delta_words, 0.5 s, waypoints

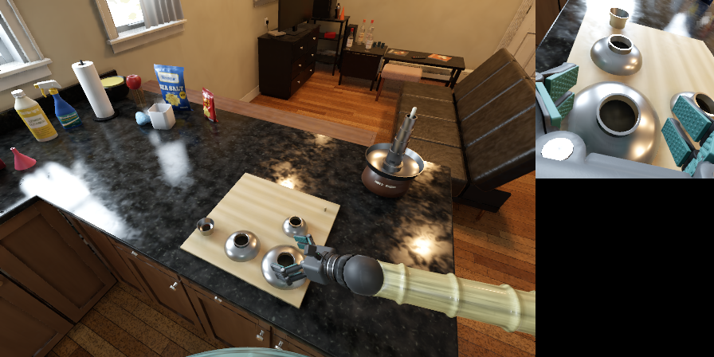R 56 666 403, -69 50 52, 60 0 80, 106. Base. Head 18 42. Camera 740, 0 67 74, 100 0 0

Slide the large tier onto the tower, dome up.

R left 5 down 10 away 3 tipaway 0 B500500500
